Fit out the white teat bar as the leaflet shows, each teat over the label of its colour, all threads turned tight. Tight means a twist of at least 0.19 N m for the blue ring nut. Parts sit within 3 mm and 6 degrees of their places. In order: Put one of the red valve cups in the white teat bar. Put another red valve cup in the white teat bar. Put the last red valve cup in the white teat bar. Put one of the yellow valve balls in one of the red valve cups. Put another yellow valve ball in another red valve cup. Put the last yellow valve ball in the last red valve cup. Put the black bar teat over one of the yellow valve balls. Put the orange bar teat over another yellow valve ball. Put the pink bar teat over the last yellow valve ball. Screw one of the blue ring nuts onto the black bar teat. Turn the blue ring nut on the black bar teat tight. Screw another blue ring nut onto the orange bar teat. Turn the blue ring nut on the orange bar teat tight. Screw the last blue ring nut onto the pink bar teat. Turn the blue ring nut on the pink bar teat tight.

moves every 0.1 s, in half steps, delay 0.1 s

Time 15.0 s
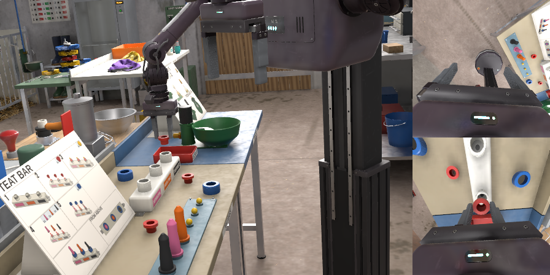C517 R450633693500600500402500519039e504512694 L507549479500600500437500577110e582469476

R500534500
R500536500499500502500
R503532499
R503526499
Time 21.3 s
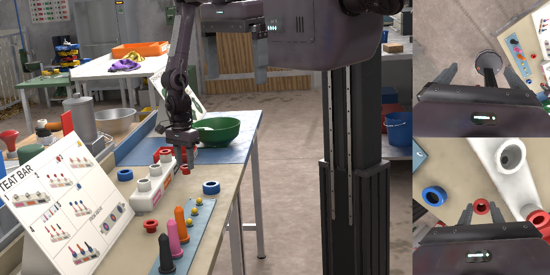C517 R467648669500600500424500566040e489507689 L507548479500600500437500577110e582469476

R448430478
R431442474
R429458473
R438470474
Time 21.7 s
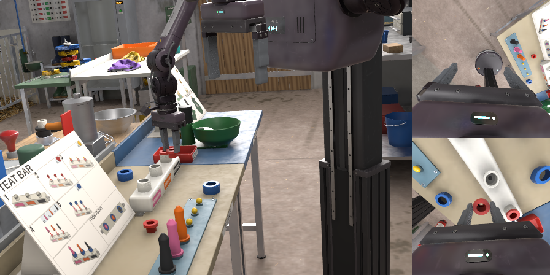C517 R454634665500600500424500565040e491505689 L507549479500600500437500577110e581469476

R454482480
R470492488
R484498492
R495504497
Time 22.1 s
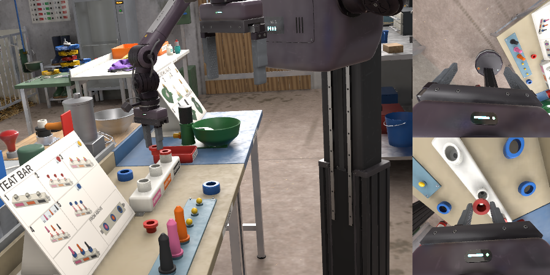C517 R444631661500600500425500566040e488507688 L507549479500600500437500577110e582469476

R500504500
hold
hold
hold
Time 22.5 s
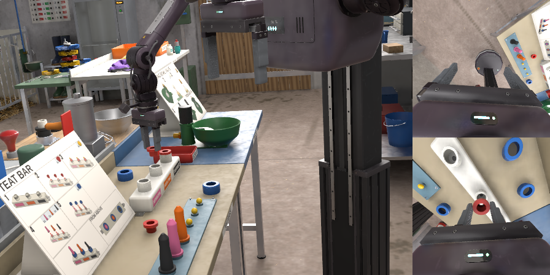C517 R443632661500600500424500566040e487507688 L507549479500600500437500577110e582469476

hold
R503498499
hold
hold
R504498500
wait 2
R503500499
R503512499
R504526500
R504534500
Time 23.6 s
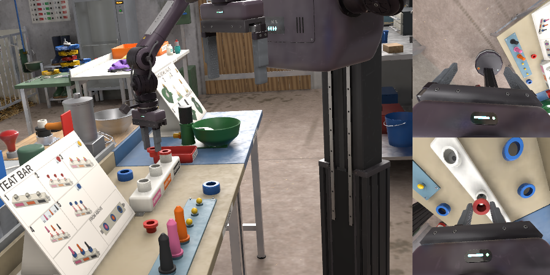C517 R444633661500600500425500566040e486508687 L507549479500600500437500577110e582469476

R502538501
R503534499
R503526499
R503520499
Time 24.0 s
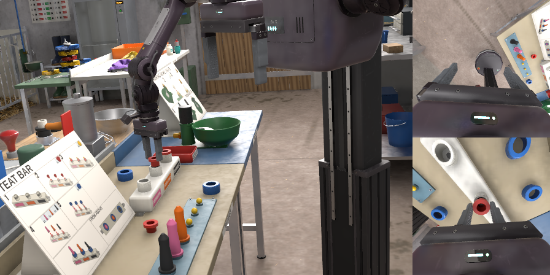C517 R444641661500600500424500566040e481511685 L507549479500600500437500577110e582469476

R504518500
R503510499
hold
hold
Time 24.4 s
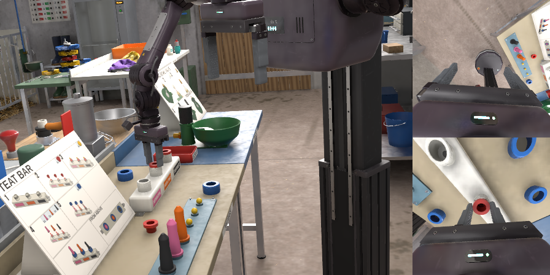C517 R444646661500600500425500566040e479513684 L507549479500600500437500577110e582469476

R503498499500500500518
hold
hold
hold
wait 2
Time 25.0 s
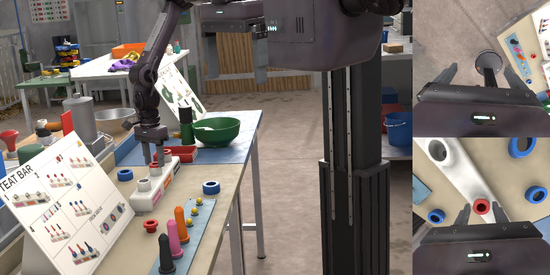C517 R444646661500600500425500566058e479513684 L507549479500600500437500577110e582469476

R503494499
R503478499
R502460494499498502500
R504456464499492502500
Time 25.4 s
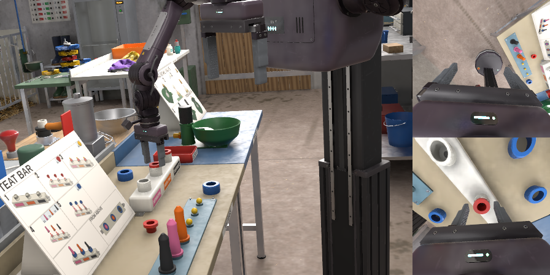C517 R444642661500600500424500565058e481511685 L507549479500600500437500577110e582469476

R505462434500486500500
R505480411500484500500
R504500398500482500500
R504510393500480500500
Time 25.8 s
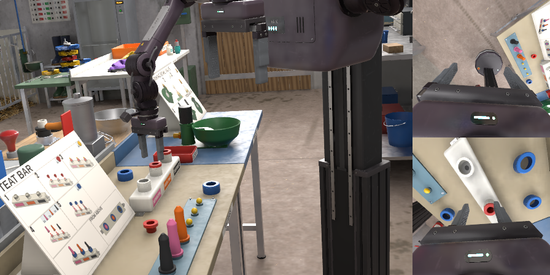C517 R444637645500600500418500557058e477513683 L507549479500600500437500577110e582469476

R504512393500478500500
R506510395500478500500
R506510395500478500500
R506510395500478500500e441540433
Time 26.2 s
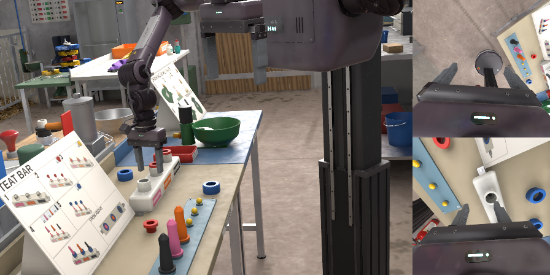C517 R445639621500600500410500543058e466522673 L507549479500600500437500577110e582469476

R506510395500478500500
R502508394502480501500
R507510397500482500500
R505514403499484502500
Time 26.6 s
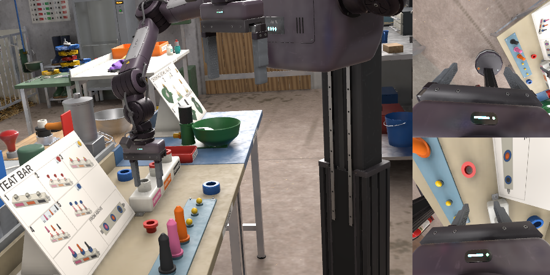C517 R445642598500600500404500528058e455530656 L507549479500600500437500577110e582469476

R506522421500486500500
R505526451500492500500
R502526478500496500500
R503520492
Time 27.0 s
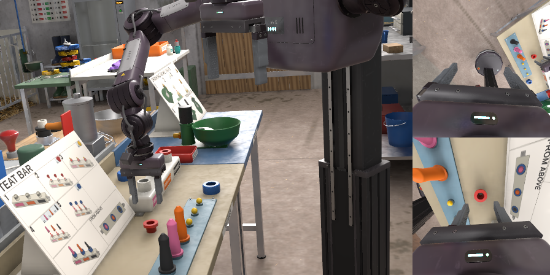C517 R446647583500600500402500519058e451536644 L507549479500600500437500577110e582469476

R503512499
hold
R502500501
hold
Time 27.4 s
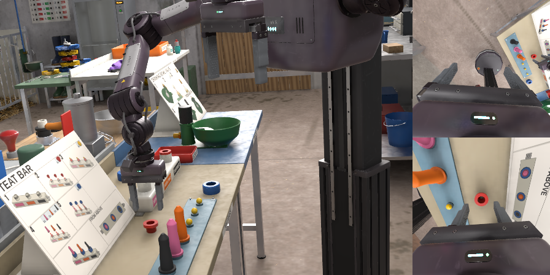C517 R446650583500600500402500519058e451537644 L507549479500600500437500577110e582469476

hold
R502512501
R502528501499500502500
R503540502
R503542502
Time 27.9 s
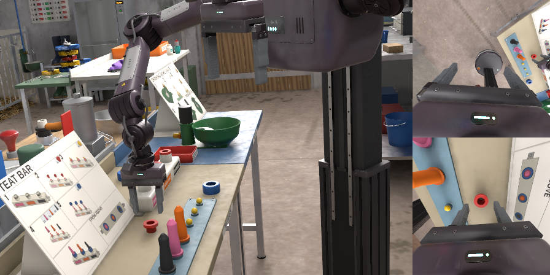C517 R446654583500600500402500519058e451540642 L507549479500600500437500577110e582469476

R503536502
R503522499
R503510499
hold
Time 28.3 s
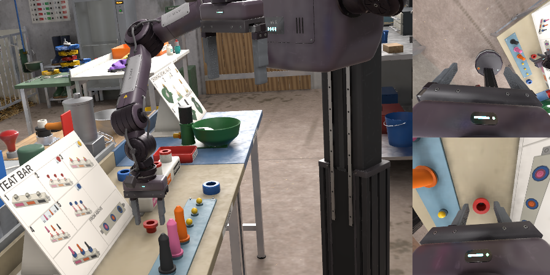C517 R446661583500600500402500519058e451543640 L507549479500600500437500577110e582469476

hold
hold
R502498501500500500476
hold
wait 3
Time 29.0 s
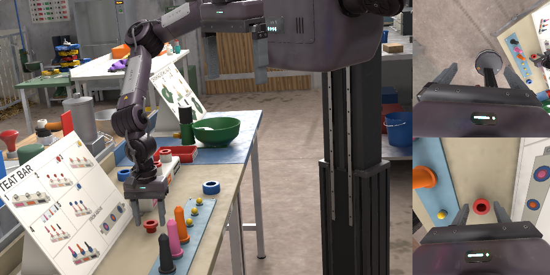C517 R446661583500600500402500519056e451543640 L507549479500600500437500577110e582469476

hold
hold
hold
R502488501
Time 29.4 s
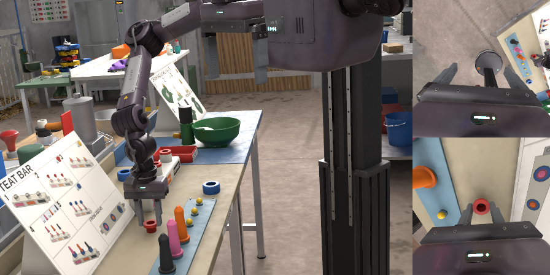C517 R446661583500600500402500519039e451543640 L507549479500600500437500577110e582469476

R502470501
R500452512
R497436531e501462536
R493434555e507452555
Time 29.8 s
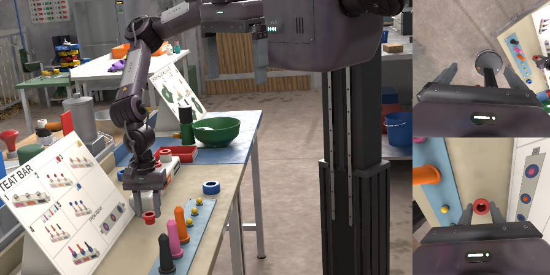C517 R445652586499600500402500519039e452537646 L507549479500600500437500577110e582469476

R489444576
R487456587
R486458588
R487458590
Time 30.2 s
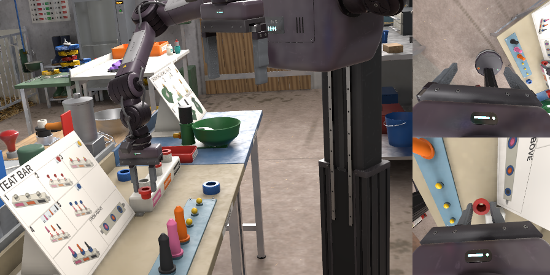C517 R442641604500600499402500519039e458527663 L507549479500600500437500577110e582469476

R487458590
R486460584
R488466573
R491476558
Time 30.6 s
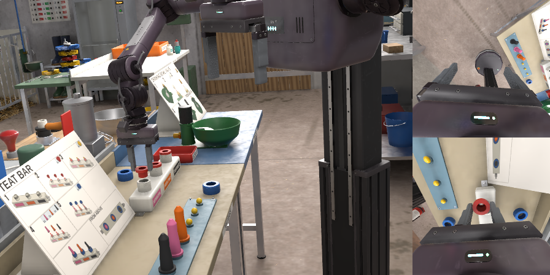C517 R439632622500600500402500519039e469519676 L507549479500600500437500577110e582469476

R496488540
R498498525
R500504512
R501504503
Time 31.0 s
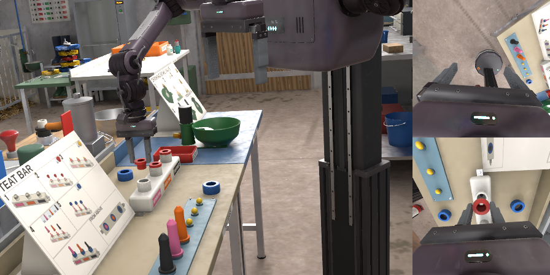C517 R438632629500600500402500519039e472517679 L507549479500600500437500577110e582469476

hold
hold
R504498500
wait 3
R503512499
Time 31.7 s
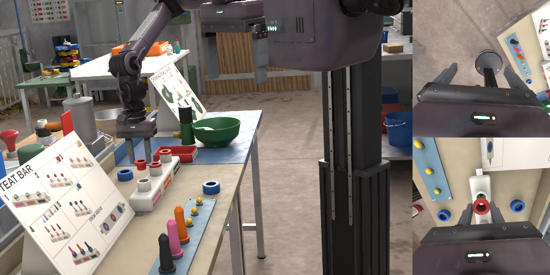C517 R438632629500600500402500519039e472518679 L507549479500600500437500577110e582469476

R504528500
R506536502
R503538502
R503534499
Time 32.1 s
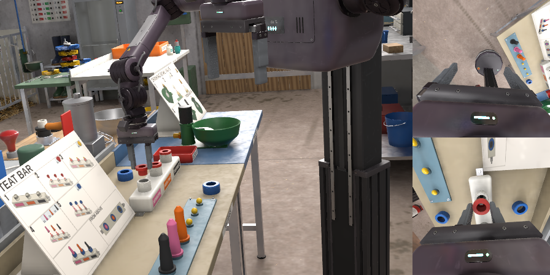C517 R438639629500600500402500519039e469520676 L507549479500600500437500577110e582469476

R503526499
R503522499
R503518499
R503510499
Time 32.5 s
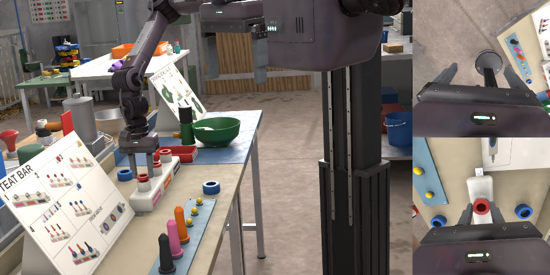C517 R438644629500600500402500519039e467522674 L507549479500600500437500577110e582469476

hold
hold
R502498501500500500515
hold
hold
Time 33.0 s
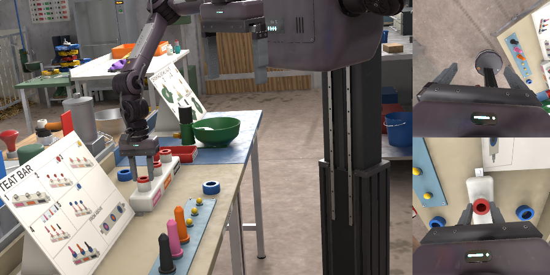C517 R438646629500600500402500519039e466522674 L507549479500600500437500577110e582469476

hold
hold
hold
R504494498
R506478499
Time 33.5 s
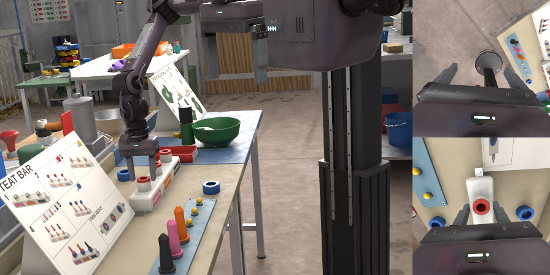C517 R438646629500600500402500519054e466522674 L507549479500600500437500577110e582469476

R512464493
R537474472
R564494449
R579510437
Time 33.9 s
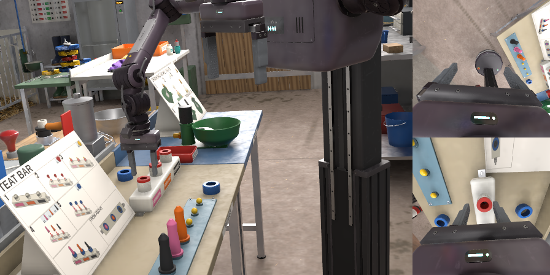C517 R441641626500600500402500519054e468521675 L507549479500600500437500577110e582469476

R583516434
R586518434e466528457
R584518435e463530450
R575516439e468538446
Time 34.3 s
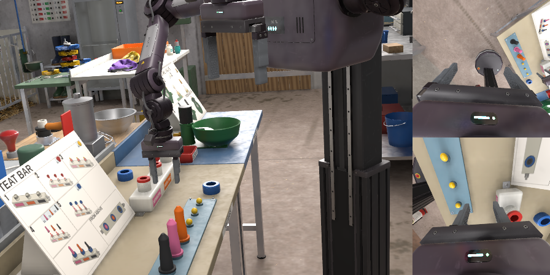C517 R461645610500600500402500519054e461527667 L507549479500600500437500577110e582469476

R572518447501500498500
R553516463
R531516477
R515512488
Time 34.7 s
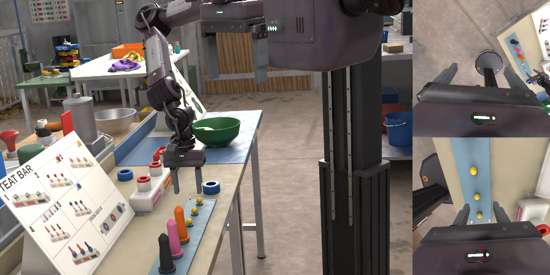C517 R474649600500600500402500519054e456534658 L507549479500600500437500577110e582469476

R508510495
hold
hold
hold
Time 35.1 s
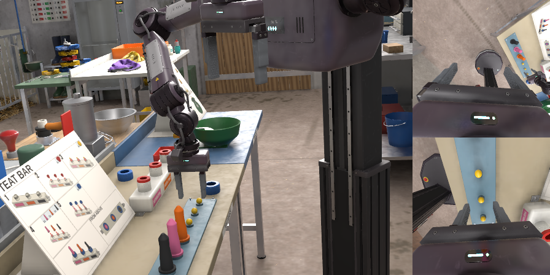C517 R475651599500600500402500519054e456535657 L507549479500600500437500577110e582469476

R504512500499500502482
R506528502
R505540503
R503544502
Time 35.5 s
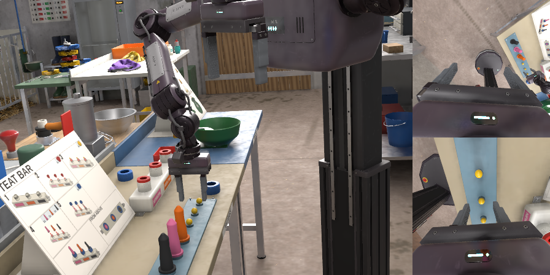C517 R476654599500600500402500519050e456537656 L507549479500600500437500577110e582469476

R504536500
R502524501
R502512501
hold
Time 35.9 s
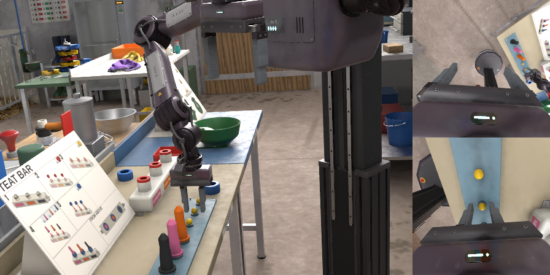C517 R476662599500600500402500519036e456541653 L507549479500600500437500577110e582469476

hold
R500498500500500500475
hold
hold
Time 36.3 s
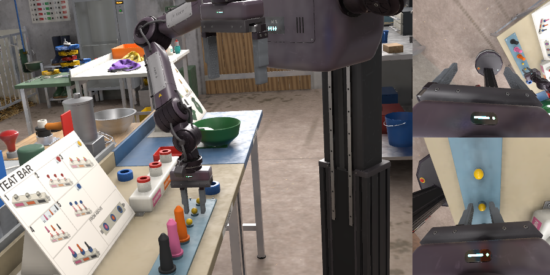C517 R476662599500600500402500519036e456541653 L507549479500600500437500577110e582469476

hold
hold
hold
hold
